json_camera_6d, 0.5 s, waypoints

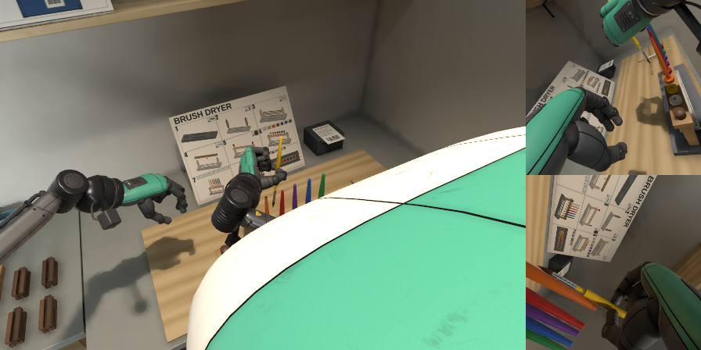R 40 -19 710, 80 -21 56, -58 -48 66, 0, tips 18 35 106, 19 55 108, 6 45 62, -10 43 56, -22 42 51. L -199 84 692, 28 62 73, -65 68 -34, 22, tips 15 -28 124, 24 -65 125, 7 -65 125, -10 -40 66, -21 -39 60. Base. Camera 763, -5 -75 -66
{"right": {"position": [0.040, -0.019, 0.710], "rotation": [-0.130, 0.853, 0.506, -0.584, -0.478, 0.656], "gripper": 0.000, "thumb": [0.018, 0.035, 0.106], "index": [0.019, 0.055, 0.108], "middle": [0.006, 0.045, 0.062], "ring": [-0.010, 0.043, 0.056], "little": [-0.022, 0.042, 0.051]}, "left": {"position": [-0.199, 0.084, 0.692], "rotation": [0.707, 0.379, -0.597, -0.649, 0.683, -0.335], "gripper": 0.022, "thumb": [0.015, -0.028, 0.124], "index": [0.024, -0.065, 0.125], "middle": [0.007, -0.065, 0.125], "ring": [-0.010, -0.040, 0.066], "little": [-0.021, -0.039, 0.060]}, "base": [0.000, 0.000, 0.000]}

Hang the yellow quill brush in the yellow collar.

{"right": {"position": [-0.030, 0.035, 0.687], "rotation": [0.036, 0.757, 0.652, -0.828, -0.343, 0.443], "gripper": 0.000, "thumb": [0.019, 0.039, 0.104], "index": [0.020, 0.051, 0.106], "middle": [0.006, 0.045, 0.062], "ring": [-0.010, 0.043, 0.056], "little": [-0.021, 0.042, 0.050]}, "left": {"position": [-0.199, 0.084, 0.692], "rotation": [0.707, 0.379, -0.597, -0.649, 0.683, -0.335], "gripper": 0.023, "thumb": [0.015, -0.028, 0.125], "index": [0.024, -0.065, 0.125], "middle": [0.007, -0.065, 0.125], "ring": [-0.010, -0.040, 0.066], "little": [-0.021, -0.039, 0.060]}, "base": [0.000, 0.000, 0.000]}
